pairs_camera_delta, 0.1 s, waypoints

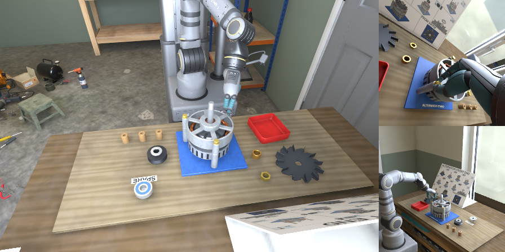R 120 -48 650, 1 73 68, -32 65 -69, 1, tips 13 30 104, 13 50 104, 5 37 56. Base. Camera 527, -1 -74 -67

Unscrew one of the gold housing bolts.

position x=+1 y=+1 z=-2 rotation rx=-1.4 ry=-40.9 rz=-37.4 grip=-1 thumb thumb_x=+0 thumb_y=+10 thumb_z=-3 index index_x=+2 index_y=-9 index_z=-3 middle middle_x=+0 middle_y=+1 middle_z=-3 | base forward=+0 left=+0 turn_left=+0.0
